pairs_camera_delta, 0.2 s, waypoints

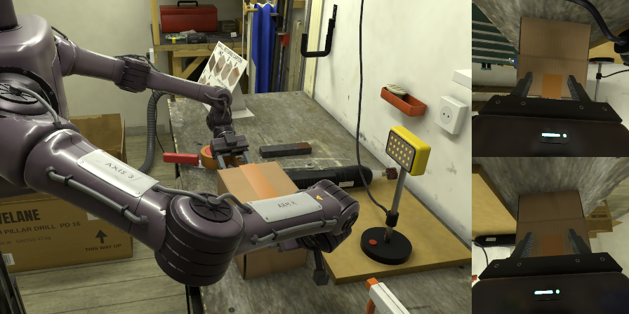R 118 191 945, -24 28 93, -94 15 -29, 70. L 7 43 1220, 30 78 -55, 94 -15 30, 70. Base. Camera 765, 1 -88 -48

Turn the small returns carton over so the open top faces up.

R: position x=-7 y=-2 z=+5 rotation rx=-0.1 ry=+1.3 rz=+0.8 | L: position x=+9 y=+3 z=-6 rotation rx=-0.1 ry=+1.3 rz=+0.8 | base forward=+0 left=+0 turn_left=+0.0
